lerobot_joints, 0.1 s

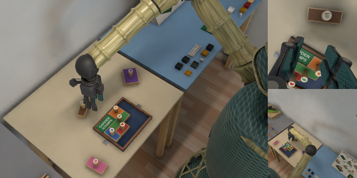R joints 131 10 56 96 -48 -67 60, 692 115 127, -1 1 -100, 7 -100 -1, 44. Torso joints 433. Camera 246 648 1170, 25 -52 -81, -90 -44 0
{"j1.pos": 130.6, "j2.pos": 10.1, "j3.pos": 56.3, "j4.pos": 95.6, "j5.pos": -47.8, "j6.pos": -67.0, "j7.pos": 60.2, "grip.pos": 39, "t1.pos": 432.5}

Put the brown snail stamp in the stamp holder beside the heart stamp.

{"j1.pos": 128.7, "j2.pos": 8.5, "j3.pos": 53.8, "j4.pos": 90.0, "j5.pos": -47.6, "j6.pos": -66.8, "j7.pos": 64.8, "grip.pos": 39, "t1.pos": 431.9}
